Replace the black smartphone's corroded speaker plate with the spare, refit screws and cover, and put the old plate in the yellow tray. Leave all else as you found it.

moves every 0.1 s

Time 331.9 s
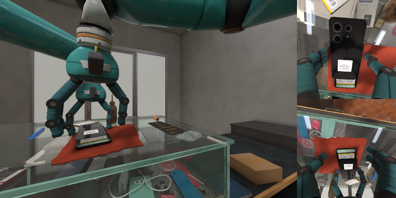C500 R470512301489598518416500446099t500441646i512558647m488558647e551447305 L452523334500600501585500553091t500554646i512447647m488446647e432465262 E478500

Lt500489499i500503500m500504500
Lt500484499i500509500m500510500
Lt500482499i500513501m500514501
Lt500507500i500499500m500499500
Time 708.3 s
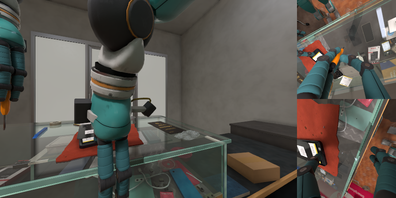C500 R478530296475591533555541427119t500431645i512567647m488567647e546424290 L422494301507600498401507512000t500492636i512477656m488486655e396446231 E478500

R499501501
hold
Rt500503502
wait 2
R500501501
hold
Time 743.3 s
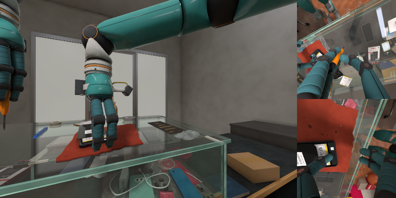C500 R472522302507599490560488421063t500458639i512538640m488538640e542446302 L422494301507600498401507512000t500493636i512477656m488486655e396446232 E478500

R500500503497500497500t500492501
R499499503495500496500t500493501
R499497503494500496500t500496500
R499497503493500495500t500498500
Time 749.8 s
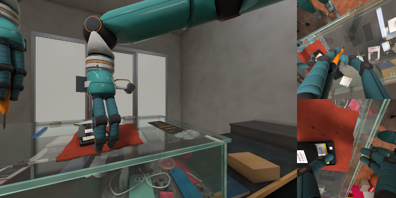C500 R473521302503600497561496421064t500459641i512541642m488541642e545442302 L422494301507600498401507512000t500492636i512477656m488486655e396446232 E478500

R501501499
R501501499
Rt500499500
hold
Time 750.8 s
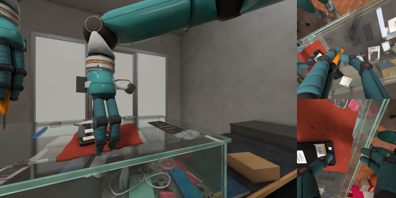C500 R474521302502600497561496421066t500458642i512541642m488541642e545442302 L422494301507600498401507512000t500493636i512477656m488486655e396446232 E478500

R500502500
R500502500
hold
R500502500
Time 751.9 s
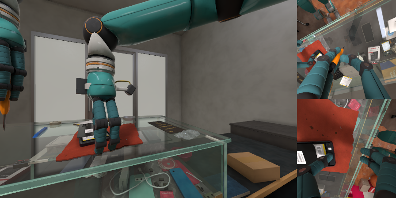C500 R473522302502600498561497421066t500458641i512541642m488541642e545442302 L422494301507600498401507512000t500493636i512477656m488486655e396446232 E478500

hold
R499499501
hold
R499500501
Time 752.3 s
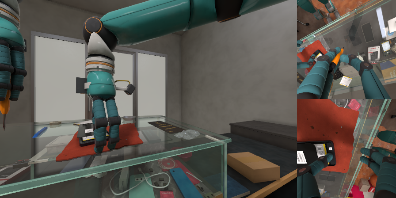C500 R473522302502600497561496421066t500458642i512541642m488541642e545443302 L422494301507600498401507512000t500493636i512477656m488486655e396446232 E478500

R499501501
R500502501
hold
R500502500
hold
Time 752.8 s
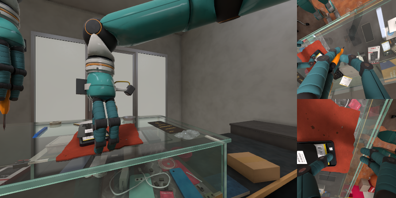C500 R473522303502600497561497421066t500458641i512541642m488541642e545443302 L422494301507600498401507512000t500492636i512477656m488486655e396446232 E478500

hold
hold
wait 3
R501501499
hold
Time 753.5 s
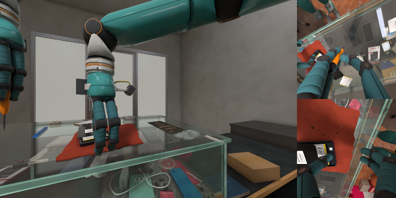C500 R473522303502600498561497421066t500457641i512541642m488541642e545443302 L422494301507600498401507512000t500493636i512477656m488486655e396446232 E478500

R501501499
R501501499
R501501498
hold
R501501499
R501501499t500502500
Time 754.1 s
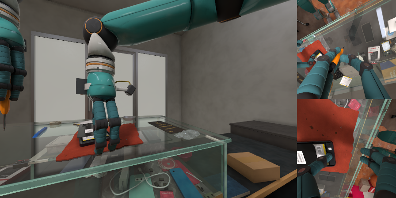C500 R473522302502600498561497421068t500456642i512541642m488541642e545443302 L422494301507600498401507512000t500492636i512477656m488486655e396446232 E478500

hold
R501501499t500503500
hold
Rt500504500
hold
Rt500505500
hold
Rt500505500
Rt500505500
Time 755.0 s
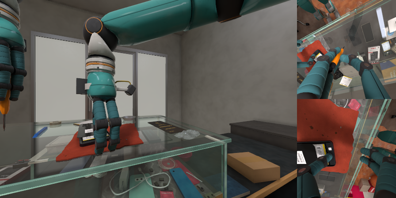C500 R474522302502600498561497421067t500456642i512541642m488541642e545443302 L422494301507600498401507512000t500493636i512477656m488486655e396446232 E478500

Rt500506500
R501500499
hold
hold
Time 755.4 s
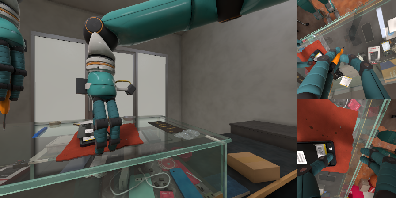C500 R474522302502600498561497421065t500458642i512541642m488541642e545443302 L422494301507600498401507512000t500493636i512477656m488486655e396446232 E478500

hold
R500500499
hold
Rt500503499
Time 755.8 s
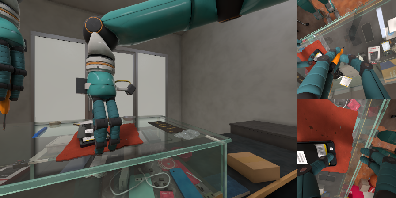C500 R474522302502600497561496421064t500459642i512541642m488541642e545443302 L422494301507600498401507512000t500492636i512477656m488486655e396446232 E478500

hold
hold
Rt500501499
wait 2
Rt500499500
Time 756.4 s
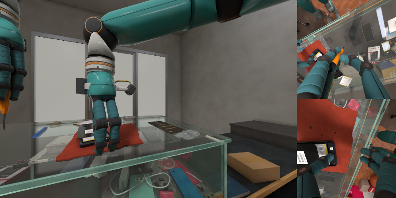C500 R474522302503600497561496421063t500461641i512541642m488541642e545443302 L422494301507600498401507512000t500493636i512477656m488486655e396446232 E478500

R501500500
Rt500497501
hold
R500499499
hold
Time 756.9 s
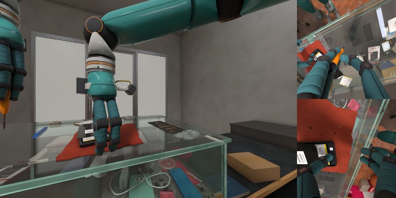C500 R474522302502600497561496421066t500458642i512541642m488541642e546442302 L422494301507600498401507512000t500493636i512477656m488486655e396446232 E478500

hold
hold
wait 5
R500501501
hold
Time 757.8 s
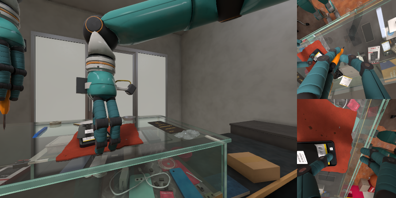C500 R474522302502600497561496421066t500458642i512541642m488541642e546442302 L422494301507600498401507512000t500493636i512477656m488486655e396446232 E478500

R500501500
R500501499
hold
R501501499
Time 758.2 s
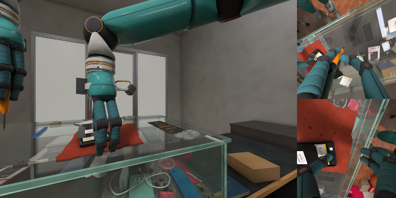C500 R474522301502600497561496421066t500457642i512541642m488541642e546443302 L422494301507600498401507512000t500493636i512477656m488486655e396446232 E478500

hold
R501500498
R501500498
R501500498t500502499
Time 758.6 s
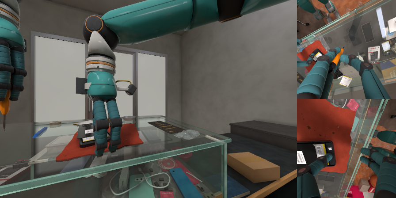C500 R474522301502600497561497421067t500456642i512541642m488541642e546442302 L422494301507600498401507512000t500493636i512477656m488486655e396446232 E478500

R501500499
R501500499
R501499499t500503500
R501499498
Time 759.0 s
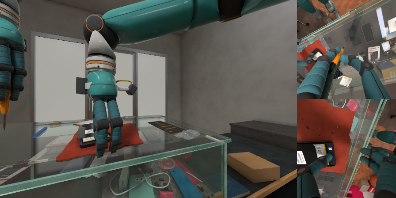C500 R475522300502600497561496421066t500457641i512541642m488541642e546442302 L422494301507600498401507512000t500492636i512477656m488486655e396446232 E478500

R501499498
R501499499
R501499499t500500501
Rt500499500
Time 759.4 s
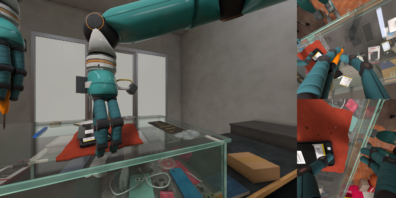C500 R475522300502600497561496421065t500459642i512541642m488541642e547442302 L422494301507600498401507512000t500493636i512477656m488486655e396446232 E478500

R501500499t500499500
R501499499
hold
hold
hold
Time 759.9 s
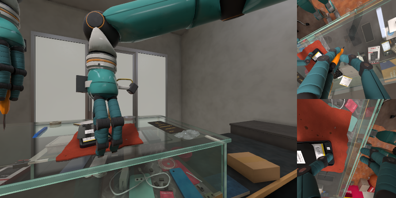C500 R475521299502600497561496421066t500458641i512541642m488541642e547442302 L422494301507600498401507512000t500493636i512477656m488486655e396446232 E478500

R500498500502500501500e503495498
R500496499503501502500e504492497
R499496499502508502500e501492496
R497498499500515501500
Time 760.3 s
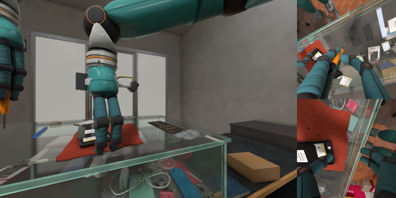C500 R475520299500600500558500418066t500458641i512541642m488541642e548439301 L422494301507600498401507512000t500492636i512477656m488486655e396446232 E478500

R495497499500518500500
R495499499500519500500
R495498500500519500500
R496498500499519500500e494494496
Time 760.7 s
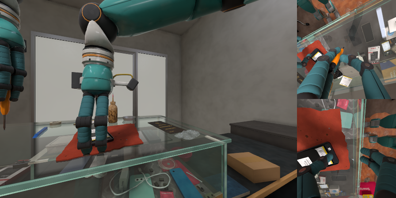C500 R473519299500600500532500405066t500458641i512541642m488541642e546438300 L422494301507600498401507512000t500492636i512477656m488486655e396446232 E478500

R495498501499519500500
R495499501500518500500
R495498501500518500500
R495499502500519500500
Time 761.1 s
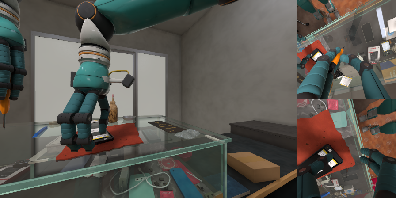C500 R471518299500600500504500400066t500458641i512541642m488541642e543436298 L422493301507600498401507512000t500493636i512477656m488486655e396445232 E478500

R495500503500519500500e493496495
R495501503500518500500
R494500504500518500500
R495502504500519500500
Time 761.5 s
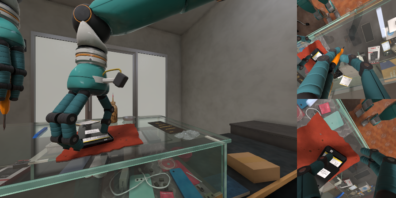C500 R469519301500600500476500403066t500458641i512541642m488541642e540435296 L422494301507600498401507512000t500493636i512477656m488486655e396446232 E478500

R496501505500519500500
R496501505500518500500e494498497
R495502505500518500500e494498496
R495502506500519501500e494499497
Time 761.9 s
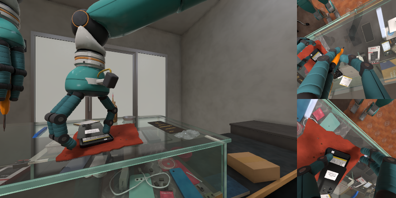C500 R467520303500600500450500414066t500458641i512541642m488541642e537435295 L422494301507600498401507512000t500492636i512477656m488486655e396446232 E478500

R496502507500519501500e495499497
R497503507499518500500e494501498
R497502507499518500500
R498503507500517500500
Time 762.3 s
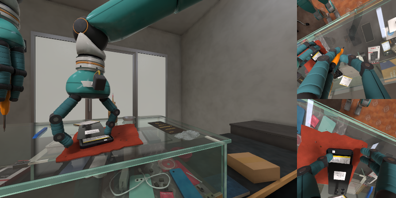C500 R465521306500600500427500431066t500458641i512541642m488541642e535435294 L422494301507600498401507512000t500492636i512477656m488486655e396446231 E478500

R499502504500511500500
R499500501
hold
hold
hold
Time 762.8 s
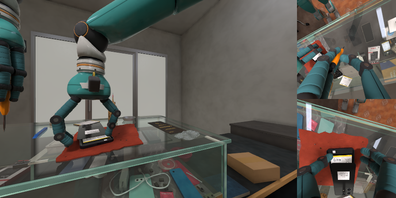C500 R465521307500600500421500439066t500458641i512541642m488541642e534436294 L422494301507600498401507512000t500493636i512477656m488486655e396446231 E478500

R501501501
R501502501
R501502501
R501502500
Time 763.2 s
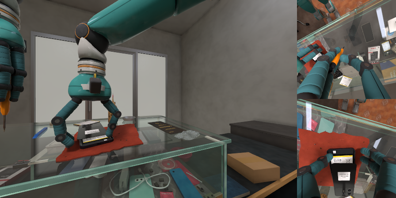C500 R465522307500600500421500439066t500458641i512541642m488541642e535436294 L422494301507600498401507512000t500492636i512477656m488486655e396446231 E478500

hold
hold
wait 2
R499501500
hold
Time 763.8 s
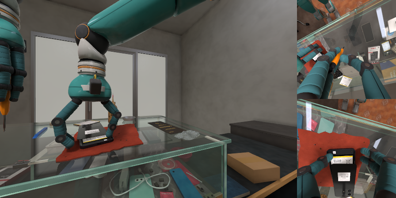C500 R465523307500600500421500439066t500458641i512541642m488541642e535436295 L422494301507600498401507512000t500493636i512477656m488486655e396446231 E478500

hold
hold
hold
R501501500
hold
hold
hold
R500500500
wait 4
R500501500
hold
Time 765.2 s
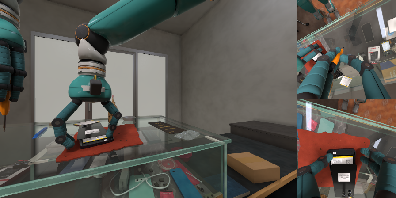C500 R465523307500600500421500439065t500458641i512541642m488541642e535436295 L422494301507600498401507512000t500492636i512477656m488486655e396446231 E478500

hold
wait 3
R500500501
hold
R501500501
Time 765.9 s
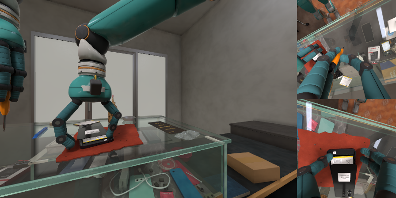C500 R465523307500600500421500439065t500458641i512541642m488541642e535436295 L422494301507600498401507512000t500493636i512477656m488486655e396446232 E478500

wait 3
Rt500499500
hold
Rt500499500
Rt500499501
hold
Rt500501500
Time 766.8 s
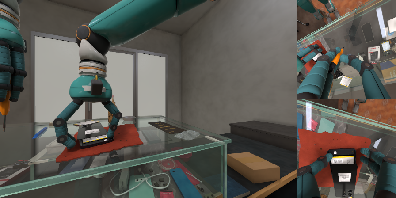C500 R466523307500600500421500439067t500457642i512541642m488541642e535436295 L422494301507600498401507512000t500493636i512477656m488486655e396446231 E478500

hold
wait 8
R501500500
hold
hold
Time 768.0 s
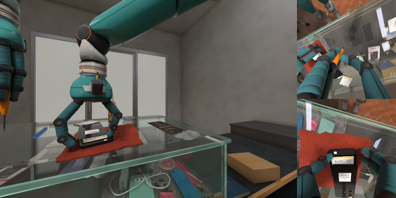C500 R466523307500600500421500439065t500458642i512541642m488541642e535436295 L422494301507600498401507512000t500492636i512477656m488486655e396446231 E478500

R500500501
hold
hold
hold
hold
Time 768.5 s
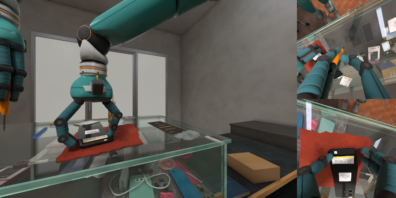C500 R466523308500600500421500439065t500458642i512541642m488541642e535436295 L422494301507600498401507512000t500493636i512477656m488486655e396446231 E478500

hold
R500501500
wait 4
Rt500499500
hold
hold
hold
R500501500
hold
hold
R500502500
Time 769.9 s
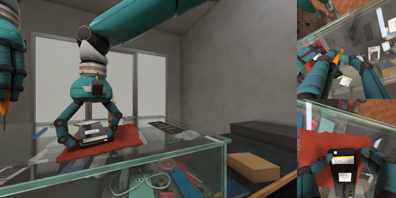C500 R466523308500600500421500439066t500458641i512541642m488541642e535437295 L422494301507600498401507512000t500493636i512477656m488486655e396446231 E478500

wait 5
R500501500t500500501
hold
hold
R499501500t500501500
hold
R499501500
hold
hold
R499501500
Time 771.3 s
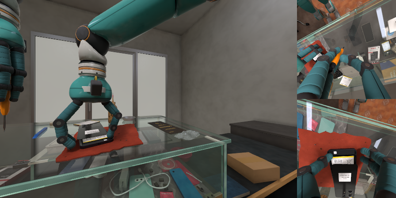C500 R465523308500600500421500439066t500457642i512541642m488541642e535437295 L422494301507600498401507512000t500492636i512477656m488486655e396446232 E478500

hold
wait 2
R498501500
hold
R498500500t500502499
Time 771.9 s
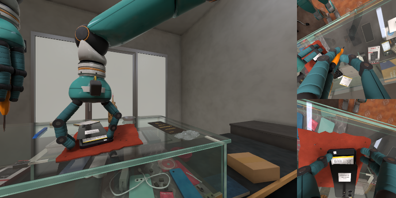C500 R465523308501600500421500439067t500457642i512541642m488541642e534437295 L422494301507600498401507512000t500493636i512477656m488486655e396446232 E478500

hold
Rt500503499
R499500500t500503500
hold
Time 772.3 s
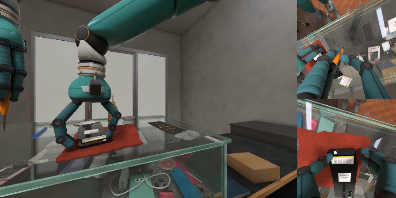C500 R465523308500600500421500439065t500459641i512541642m488541642e534437295 L422494301507600498401507512000t500492636i512477656m488486655e396446231 E478500

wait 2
R501500500t500501500
hold
R501500501
hold
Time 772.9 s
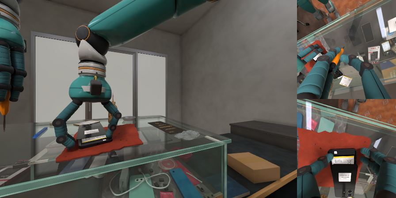C500 R465523308500600500421500439064t500459641i512541642m488541642e535437295 L422494301507600498401507512000t500493636i512477656m488486655e396446231 E478500

R501500500t500499500
hold
hold
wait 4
R499500499
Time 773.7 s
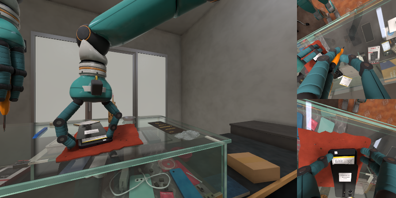C500 R465523308500600500421500439065t500459641i512541642m488541642e535437295 L422494301507600498401507512000t500492636i512477656m488486655e396446231 E478500

hold
hold
R499500500
R498500500
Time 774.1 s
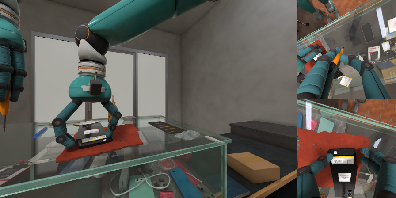C500 R465523307500600500421500439065t500458641i512541642m488541642e535437295 L422494301507600498401507512000t500492636i512477656m488486655e396446231 E478500

hold
hold
hold
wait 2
R499500500
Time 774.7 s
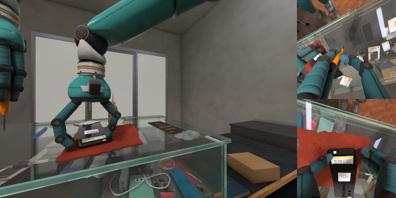C500 R465523307500600500421500439066t500458641i512541642m488541642e534437295 L422494301507600498401507512000t500493636i512477656m488486655e396446231 E478500

hold
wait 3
R501500500
hold
R502500501
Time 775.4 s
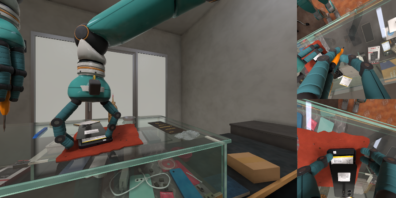C500 R465523307500600500421500439066t500458641i512541642m488541642e534437295 L422494301507600498401507512000t500492636i512477656m488486655e396446231 E478500

Re499497498
R501501500
hold
R500501500
